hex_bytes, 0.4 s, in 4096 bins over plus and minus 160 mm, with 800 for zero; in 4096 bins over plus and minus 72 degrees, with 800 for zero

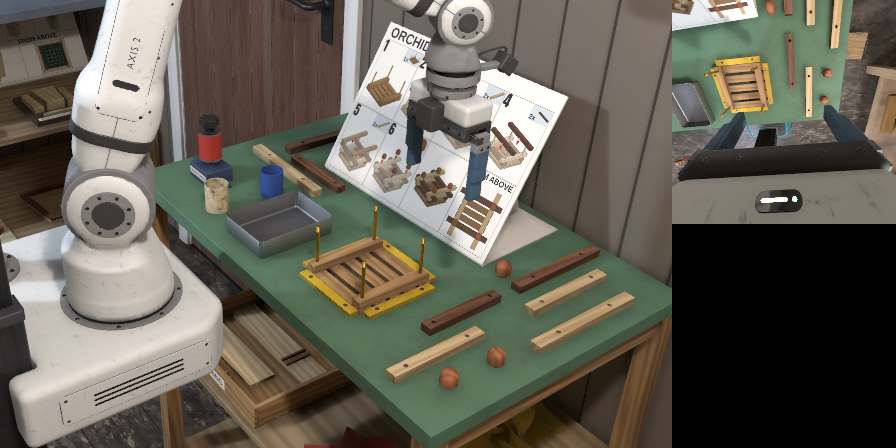R 165 580 1080, 0 100 0, 59 0 -81, 108. Base. Camera 828, 2 53 85, 100 -3 0

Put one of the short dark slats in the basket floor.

87F8439A180080080058C800800800
